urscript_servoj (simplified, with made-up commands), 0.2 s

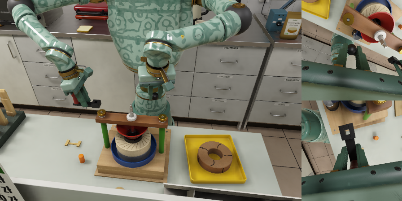R joints 88 51 -106 105 111 -70 -18, 431 -203 229, 0 26 -97, 100 -2 0, 21. L joints 91 19 -94 77 137 -109 108, 469 72 312, -22 -6 -97, 26 -97 0, 20. Torso joints 466. Base. Camera 1104 135 790, -78 -10 -62, -12 99 0
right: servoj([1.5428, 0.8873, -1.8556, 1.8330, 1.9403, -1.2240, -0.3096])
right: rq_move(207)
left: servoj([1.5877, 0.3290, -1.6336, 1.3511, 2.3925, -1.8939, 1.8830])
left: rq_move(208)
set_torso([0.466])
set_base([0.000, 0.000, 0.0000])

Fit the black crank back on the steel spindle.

right: servoj([1.6027, 0.7745, -1.8269, 1.7755, 2.0222, -1.2870, -0.2430])
right: rq_move(255)
left: servoj([1.6764, 0.2597, -1.6328, 1.1813, 2.5731, -2.0040, 1.9027])
left: rq_move(254)
set_base([0.000, 0.000, -0.0001])
